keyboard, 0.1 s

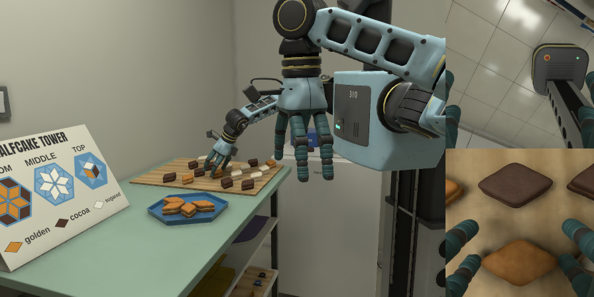R -48 376 1379, -43 88 21, 45 0 89, 73, tips 19 -44 131, 19 45 131, -19 45 131, -19 -46 131. L 120 148 566, 0 100 0, -12 0 99, 112, tips 19 66 131, 19 -66 131, -19 -66 131, -19 66 131. Base. Camera 419, -1 21 98, 100 4 0

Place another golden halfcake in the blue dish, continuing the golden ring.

R> r4 x8 thumb 0 2 0 index 0 -2 0 middle 0 -2 0 ring 0 3 0
